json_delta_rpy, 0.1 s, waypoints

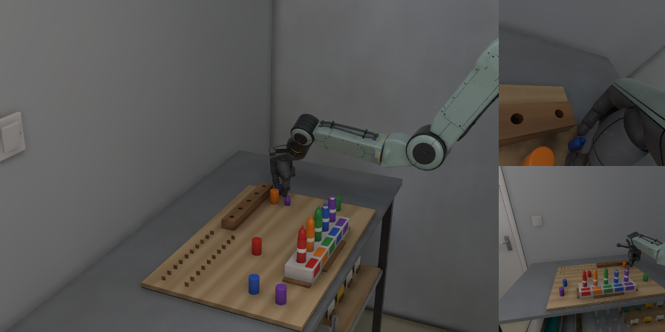R 724 25 35, 0 0 -100, 83 -55 0, 17, tips 20 31 149, 20 82 150, 8 53 89, -14 49 79. Base. Camera -293 1582 899, 54 -74 -39, -81 -59 0

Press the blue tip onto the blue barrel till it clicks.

{"arm": {"position": {"x": 0.1, "y": -0.4, "z": -0.2}, "thumb": {"thumb_x": -0.1, "thumb_y": 1.1, "thumb_z": 0.0}, "index": {"index_x": 0.0, "index_y": -1.6, "index_z": 0.0}, "middle": {"middle_x": 0.0, "middle_y": 0.1, "middle_z": 0.2}, "ring": {"ring_x": 0.0, "ring_y": -0.7, "ring_z": -0.8}}, "base": {"forward": -0.2, "left": 0.0, "turn_left": 0.0}}
